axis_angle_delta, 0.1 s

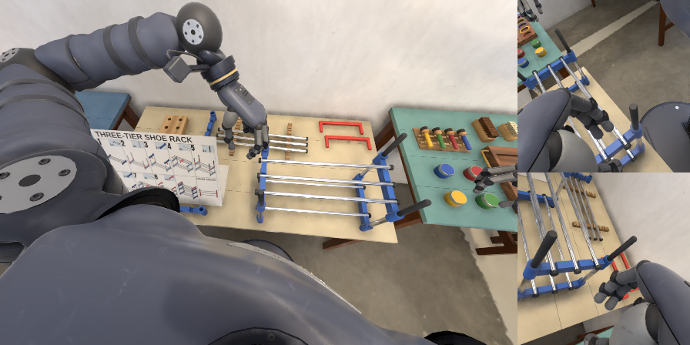R 471 -400 343, 0 0 -100, 42 91 0, 36, tips 15 21 124, 24 72 126, 6 72 125, -10 40 66, -21 39 60. L 312 166 392, -33 5 -94, -11 99 10, 32, tips 15 -23 124, 24 -70 125, 6 -70 125, -10 -40 65, -21 -39 59. Base. Head 25 63. Camera 107 27 750, 41 19 -89, 42 -91 0

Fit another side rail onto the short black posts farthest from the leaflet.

right position: 0.0 0.0 0.0; gripper: 3.6; thumb: 0.0 0.0 0.0; index: 0.0 0.0 0.0; middle: -0.1 0.0 0.0; ring: 0.0 0.0 0.0; little: 0.1 0.0 -0.1
left position: 2.5 3.5 0.0; rotation: 0.48 0.35 0.80 13.7; gripper: 3.2; thumb: 0.0 0.0 0.0; index: 0.0 -0.1 0.0; middle: 0.0 0.0 0.0; ring: 0.0 0.0 0.0; little: 0.0 0.1 0.0
base: 0.0 0.0 0.0
